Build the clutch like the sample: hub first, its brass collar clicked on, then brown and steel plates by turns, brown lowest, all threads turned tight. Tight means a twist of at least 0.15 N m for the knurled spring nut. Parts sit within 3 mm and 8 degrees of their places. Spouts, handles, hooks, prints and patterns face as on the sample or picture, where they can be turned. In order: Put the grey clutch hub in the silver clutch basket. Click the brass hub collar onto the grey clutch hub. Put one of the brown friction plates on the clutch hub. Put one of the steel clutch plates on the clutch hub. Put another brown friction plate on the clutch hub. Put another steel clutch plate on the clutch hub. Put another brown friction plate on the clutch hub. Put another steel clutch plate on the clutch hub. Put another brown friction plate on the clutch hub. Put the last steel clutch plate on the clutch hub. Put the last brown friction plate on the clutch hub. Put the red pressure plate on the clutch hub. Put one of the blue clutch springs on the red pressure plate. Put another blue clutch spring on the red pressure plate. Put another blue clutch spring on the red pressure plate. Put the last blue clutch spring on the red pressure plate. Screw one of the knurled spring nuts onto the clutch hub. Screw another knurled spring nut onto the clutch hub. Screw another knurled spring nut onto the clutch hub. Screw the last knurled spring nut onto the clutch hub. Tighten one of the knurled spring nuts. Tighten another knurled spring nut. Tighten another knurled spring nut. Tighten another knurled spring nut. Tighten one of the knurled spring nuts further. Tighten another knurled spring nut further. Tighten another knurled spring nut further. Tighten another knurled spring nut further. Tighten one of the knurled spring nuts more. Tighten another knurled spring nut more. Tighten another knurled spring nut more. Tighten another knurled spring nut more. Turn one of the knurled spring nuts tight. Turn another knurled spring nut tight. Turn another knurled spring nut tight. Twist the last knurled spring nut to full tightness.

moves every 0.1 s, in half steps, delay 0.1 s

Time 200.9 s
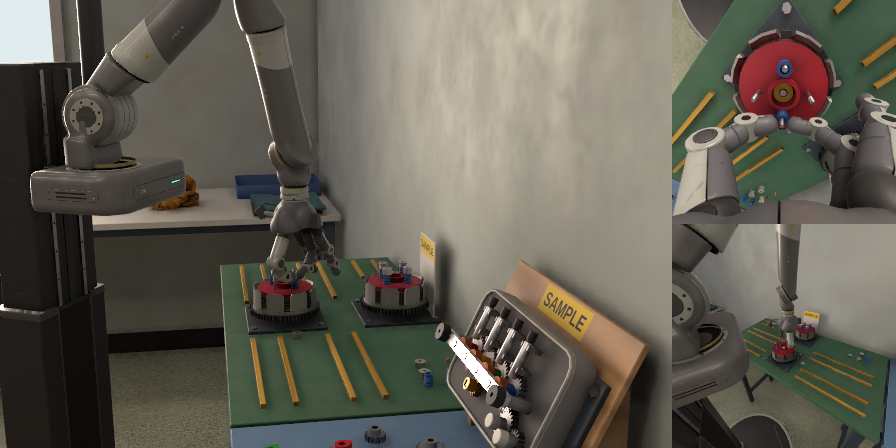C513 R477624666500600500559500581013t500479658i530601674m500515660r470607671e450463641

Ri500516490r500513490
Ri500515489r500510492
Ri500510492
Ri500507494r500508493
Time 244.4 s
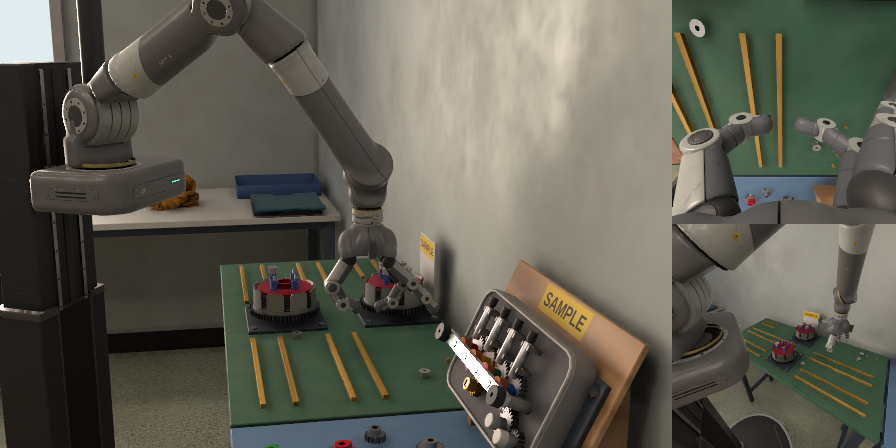C513 R516627617500600500598500518027t500474658i530622659m500524660r470624657e453480606

R560516431500434498500
R561518433498432500500
R561520433498432498500
R559524439500434498500
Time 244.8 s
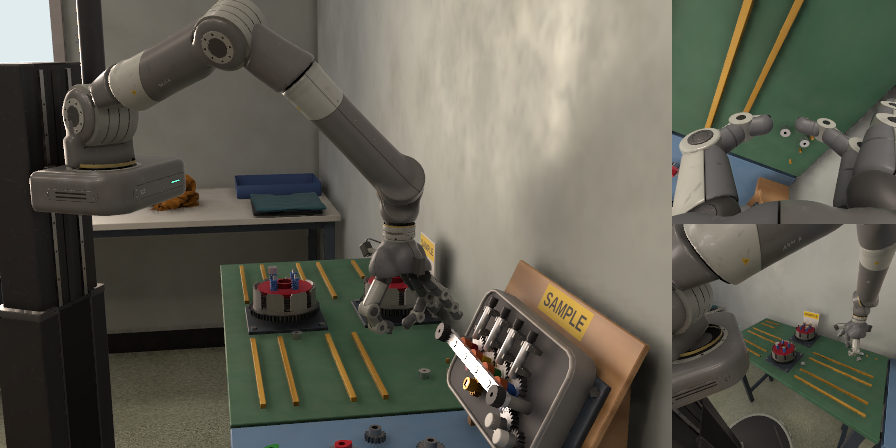C513 R529631602499600500577500564027t500474658i530622659m500524660r470624657e455494596

R546532448500442498500
R531536465498452498500
R518532480498466498500
R509522491500480498500
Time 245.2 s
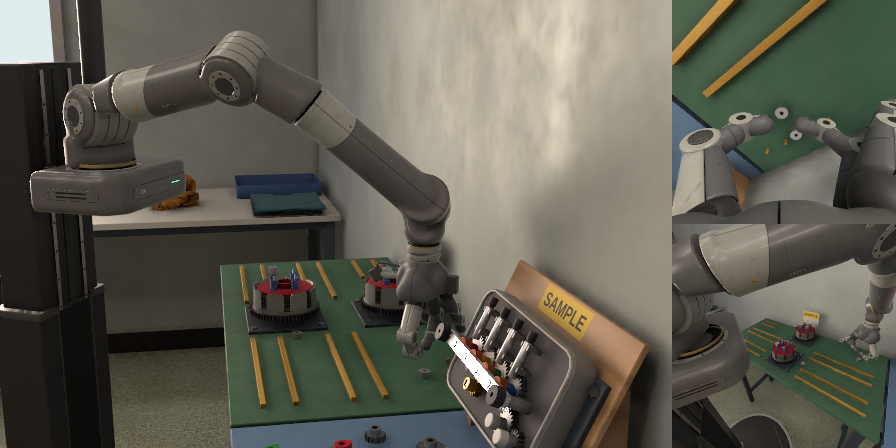C513 R538637592499600500547500588027t500474658i530622659m500524660r470624657e458509592

R504510496
R500502498498498498500
hold
R500498502500500500500
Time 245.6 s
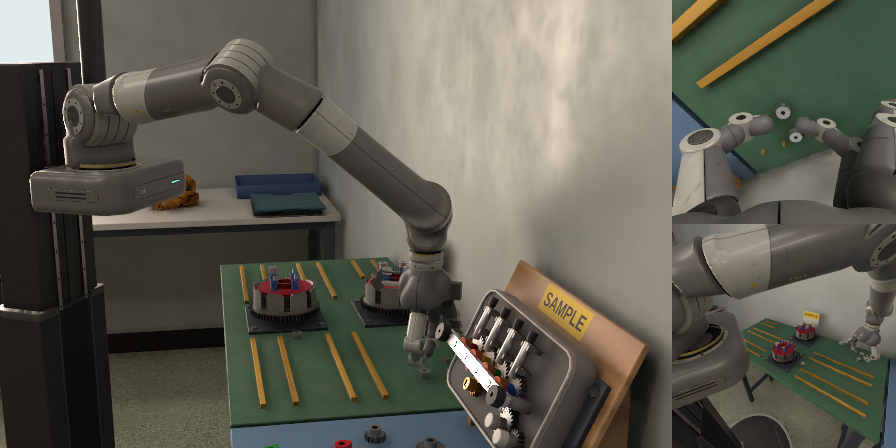C513 R539640591500600500539500592027t500474658i530622659m500524660r470624657e459512592

hold
hold
hold
R500506500
R500514500
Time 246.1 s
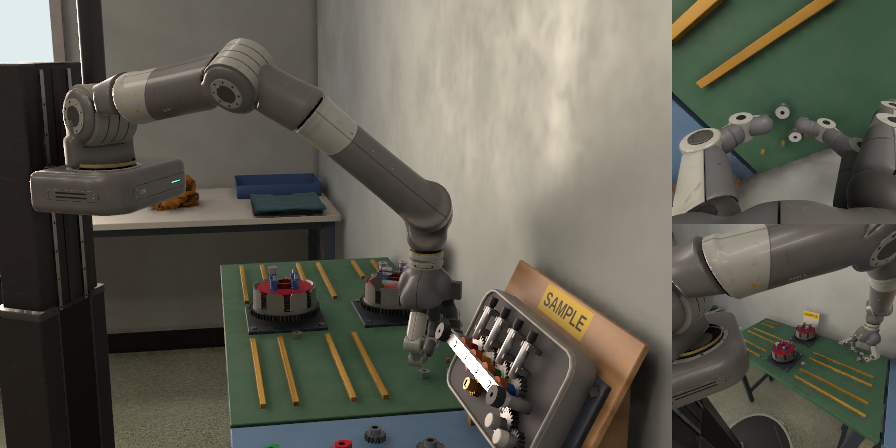C513 R539640591500600500539500592027t500474658i530622659m500524660r470624657e459512592

R500520500
R502520500
R500518500
R498516502
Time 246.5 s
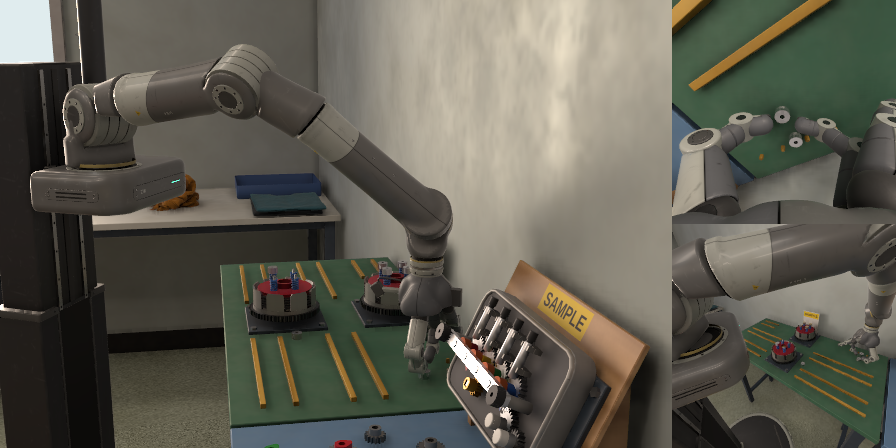C513 R540643591500600500539500592027t500474658i530622659m500524660r470624657e460515592

R500508500
hold
hold
hold
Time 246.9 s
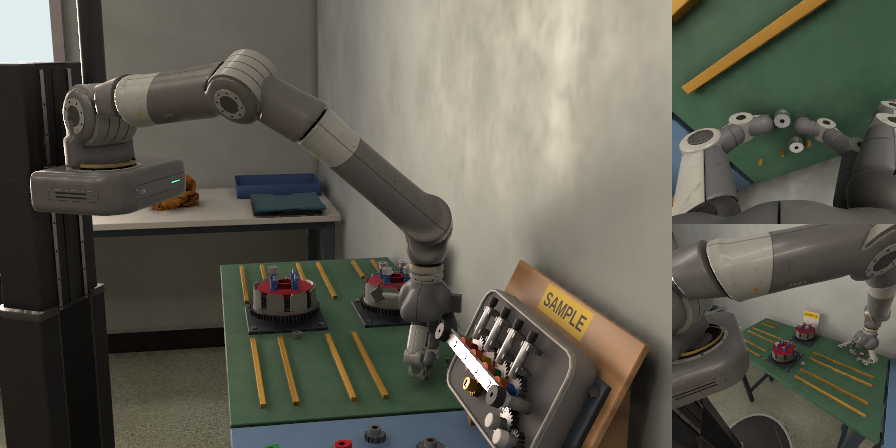C513 R539646591500600500539500592027t500474658i530622659m500524660r470624657e460517593

hold
Rt500506500i500503498m500495500
hold
Rm500495500
Rt500503500m500495500
Rt500503500m500495500
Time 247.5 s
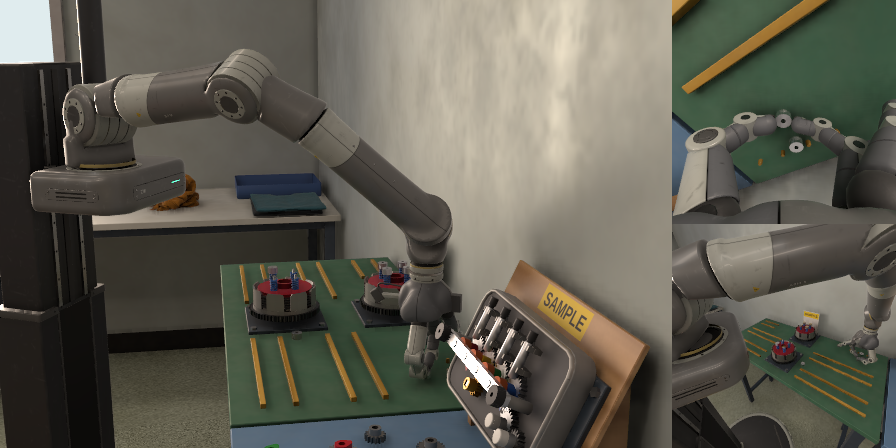C513 R539646591500600500539500592016t500479658i530624657m500519660r470624657e460517593

Rm500496500
Rt500500499i500499501m500498498r500499501
Rt500501498i500494505m500495497r500496504
Ri500493506r500493506
Rt500503498i500492506m500495498r500492506
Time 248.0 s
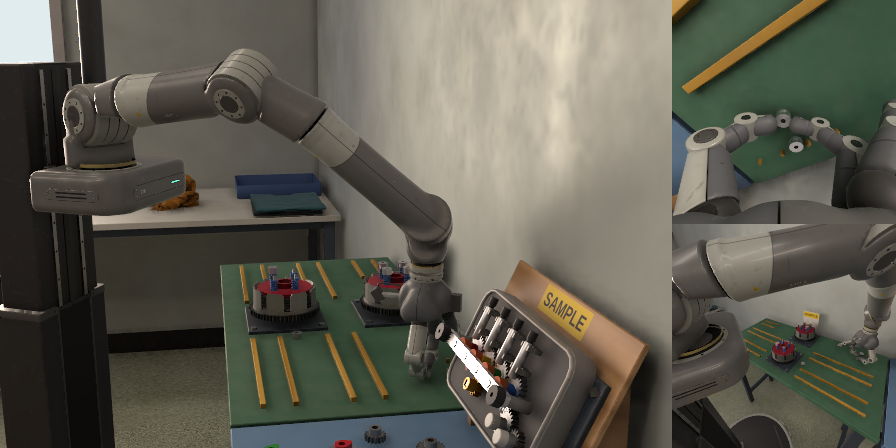C513 R539646591500600500539500592014t500479658i530623658m500517660r470623658e460517593

Ri500492506r500492506
Ri500492506r500492506
Ri500492505r500492505
R500496500i500492505r500492505
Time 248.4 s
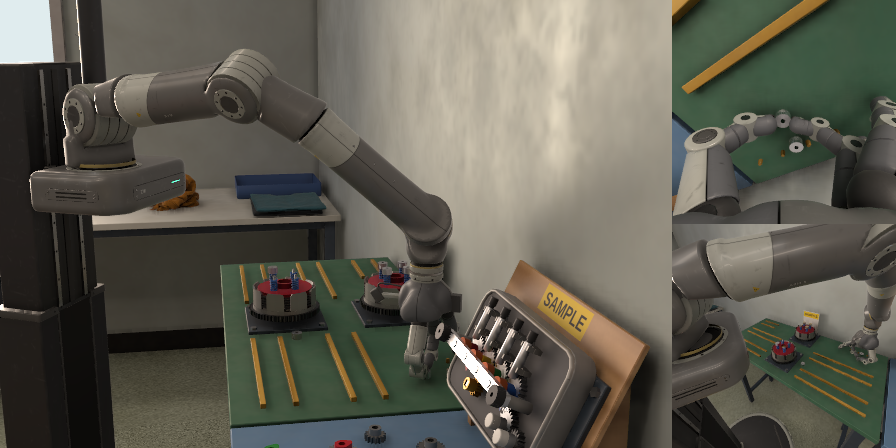C513 R539646591500600500539500592014t500479658i530613666m500517660r470613666e460517593

R500488500i500492505r500492505
R498478502500498500500i500493504r500493504
R496470504500496500500
R491460511500488500500i500497502r500496502
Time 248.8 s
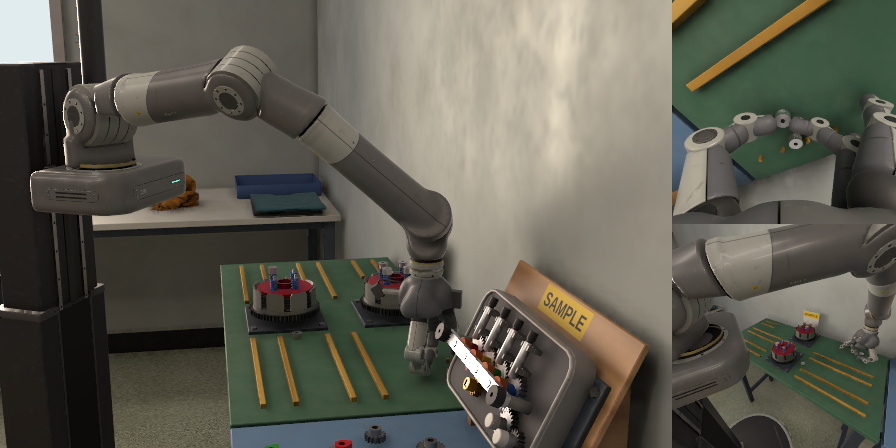C513 R539643591500600500538500592014t500479658i530603672m500517660r470604672e460514593

R485448517500476500500e481456492
R469448535500466502500e475446492
R450458556500458502500e474438498
R442468571500456500500e474438502
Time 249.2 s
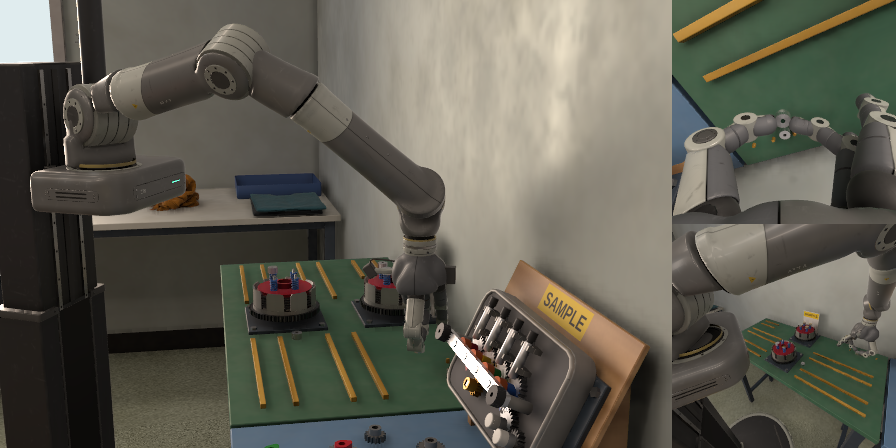C513 R535633596500600500522500598014t500479658i530601674m500517660r470600673e456505591

R438472577500456500500e476442506
R438472575500456502500
R438472575500456502500
R436474576500456502500
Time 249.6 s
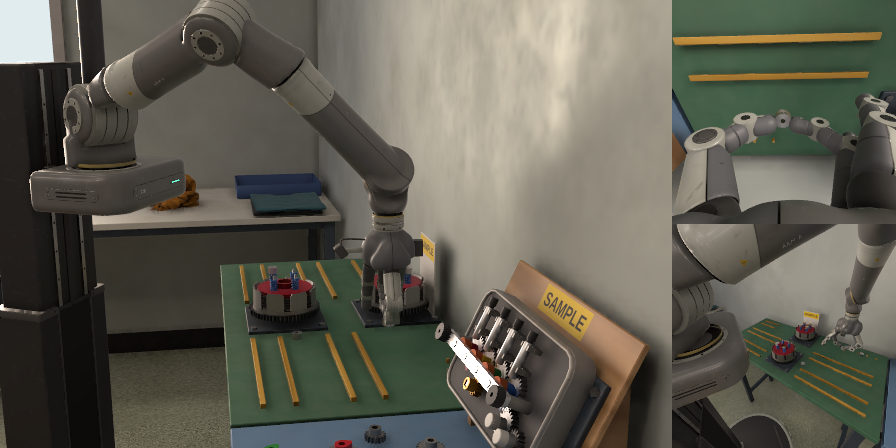C513 R524627610501600500492500600014t500479658i530601674m500517660r470600674e451491593

R436474576502456502500
R438474573502456502500
R438474573500456502500e485464517
R438474575500456500500e486464519
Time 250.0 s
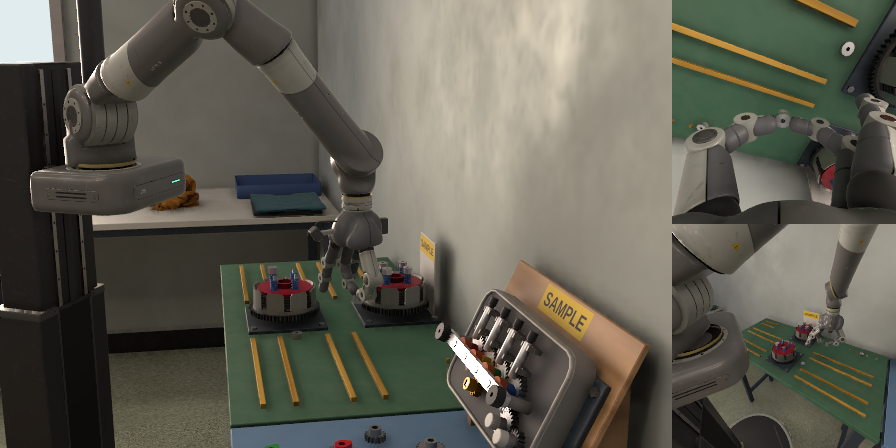C513 R510621627500600500458500591014t500479658i530601674m500517660r470600674e446480597

R438474575500458500500e486466521
R436474576500456502500e488468525
R438474575500456502500
R440474573502458502500
